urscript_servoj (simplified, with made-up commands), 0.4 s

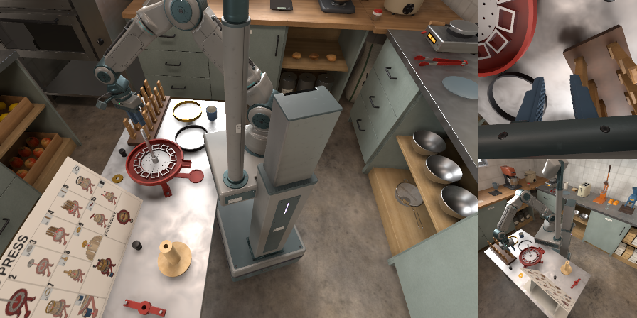R joints -53 36 17 96 -9 59 -64, 271 456 160, -9 -13 -99, 68 72 -16, 28. Torso joints 500. Base. Camera -516 276 840, 58 -18 -80, -28 -96 1
servoj([-0.9179, 0.6250, 0.2890, 1.6762, -0.1582, 1.0244, -1.1226])
rq_move(189)
set_torso([0.500])
set_base([0.000, 0.000, 0.0000])

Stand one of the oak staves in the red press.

servoj([-0.8149, 0.5924, 0.3524, 1.7274, -0.2599, 0.8704, -1.4896])
set_base([0.000, 0.000, 0.0002])
